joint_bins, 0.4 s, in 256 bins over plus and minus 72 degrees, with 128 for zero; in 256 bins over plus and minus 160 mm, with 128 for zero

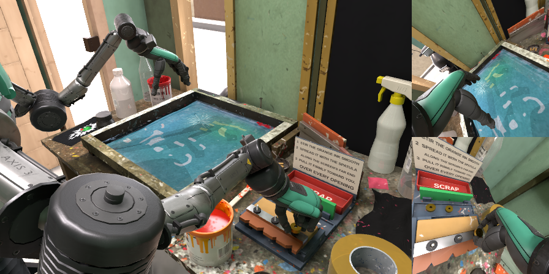R joints 56 69 -72 97 37 -58 75, 527 -401 77, -2 0 -100, 86 -51 -2, 7, tips 16 32 124, 15 64 125, 6 44 65, -10 41 58, -21 41 52. L joints 38 7 -18 107 5 -99 20, 556 125 234, 0 0 -100, -100 0 0, 96, tips 15 12 123, 21 -106 124, 4 -106 125, -13 -107 122, -28 -104 102. Torso joints 259. Base. Camera 118 -705 597, 48 72 -51, 81 -58 -7

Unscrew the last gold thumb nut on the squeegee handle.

130 135 124 118 181 164 36 0 128 129 128 129 126 128 128 128 127 127 129 127 128 128 128 128 128 128 128 128 128 128 255 128 128 128 128 128 128 128 128 128 128 128 128 128 128 128 128 128 128 128
